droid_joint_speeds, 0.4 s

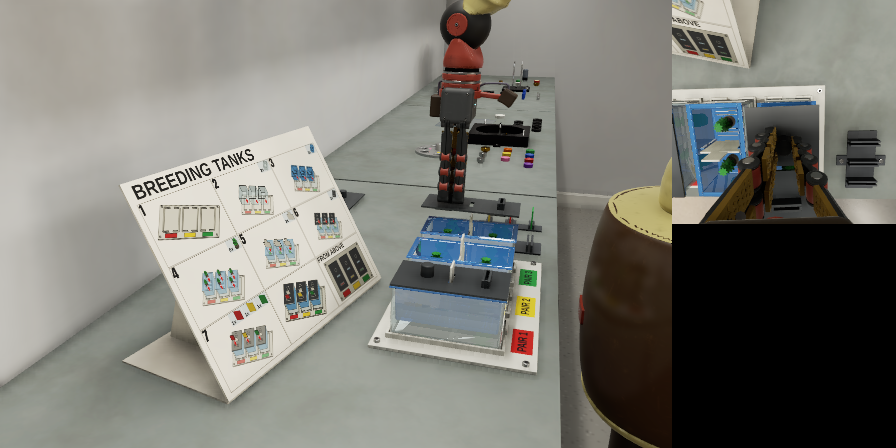R joints 10 -7 38 113 5 35 -14, 433 -51 158, 1 5 -100, 0 -100 -5, 17. Torso joints 277. Base. Camera 315 1013 479, 28 -90 -34, -95 -30 -1

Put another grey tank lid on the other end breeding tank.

[0.00, 0.01, 0.02, 0.00, 0.01, -0.04, 0.00, 0.93, 0.000, 0.000, 0.000, 0.000]
